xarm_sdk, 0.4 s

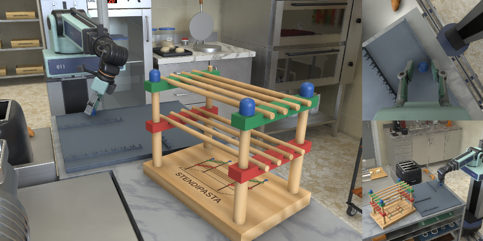R 473 0 35, -24 -40 -89, -86 52 0, 42. Base. Camera 1680 -160 437, -86 37 -36, 40 92 0
arm.set_servo_cartesian([473.3, 0.3, 34.9, 180.0, -27.7, -121.2])
arm.set_gripper_position(370)
base.move(0.0, 0.0, 0.0)

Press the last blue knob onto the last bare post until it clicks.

arm.set_gripper_position(0)
base.move(0.0, -0.2, 0.0)
